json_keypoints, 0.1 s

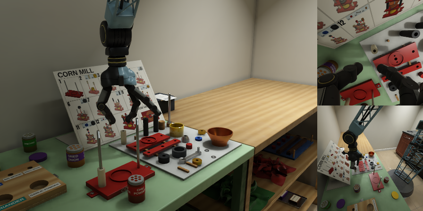R 796 -262 119, -1 1 -100, -77 -63 0, 32, tips 0 -29 175, 30 124 157, 0 26 178, -30 124 157. Camera 320 546 431, 37 -89 -28, -92 -38 -1
{"arm": {"points": [797.5, -262.6, 239.2, 816.0, -245.1, 119.1, 775.7, -278.0, 119.4], "thumb": [0.0, -29.1, 175.3], "index": [30.3, 124.4, 157.2], "middle": [0.0, 26.3, 177.9], "ring": [-30.3, 124.3, 156.8]}}

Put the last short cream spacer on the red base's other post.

{"arm": {"points": [803.5, -289.6, 220.0, 825.3, -274.2, 100.1, 782.7, -304.8, 99.9], "thumb": [0.0, -29.5, 175.1], "index": [30.3, 124.1, 157.5], "middle": [0.0, 27.2, 177.7], "ring": [-30.3, 124.2, 157.5]}}
